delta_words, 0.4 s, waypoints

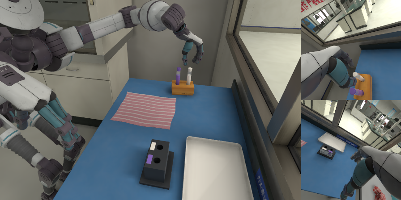R -238 304 311, 0 100 0, 94 0 -35, 119, tips 21 -14 152, 34 130 154, 9 130 155. L 210 401 925, 0 100 1, -87 0 -49, 44, tips 21 -26 153, 34 -90 155, 9 -90 154. Base. Camera 1411, 0 57 82, 100 0 0

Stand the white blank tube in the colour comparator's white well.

R right 0t500500500i500500500m499500500 L right 1 up 1 cw 27 close 1t500500500i500500500m500500500 B500500500
